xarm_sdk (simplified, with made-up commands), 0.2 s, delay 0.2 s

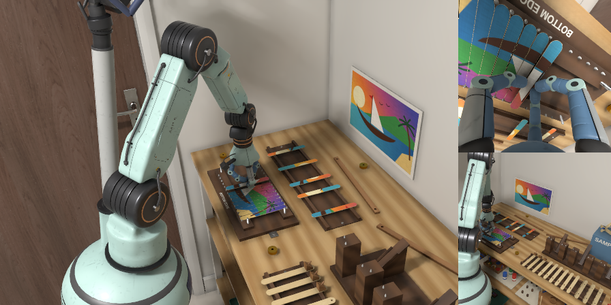R 304 249 813, 0 0 -100, 0 100 0, 10, tips 0 -22 133, 7 6 133, -7 5 133. Base. Camera -3 -901 1691, 19 82 -54, 95 -28 -10
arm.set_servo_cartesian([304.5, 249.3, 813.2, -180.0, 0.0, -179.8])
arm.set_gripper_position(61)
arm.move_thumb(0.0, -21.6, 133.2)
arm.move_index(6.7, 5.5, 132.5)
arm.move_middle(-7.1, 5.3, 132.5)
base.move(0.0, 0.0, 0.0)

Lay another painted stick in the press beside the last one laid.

arm.set_servo_cartesian([304.3, 250.4, 808.1, -180.0, 0.0, -178.8])
arm.set_gripper_position(0)
arm.move_thumb(0.0, -16.3, 130.2)
arm.move_index(2.9, 1.4, 128.6)
arm.move_middle(-3.0, 1.3, 128.6)
base.move(0.1, 0.0, 0.0)
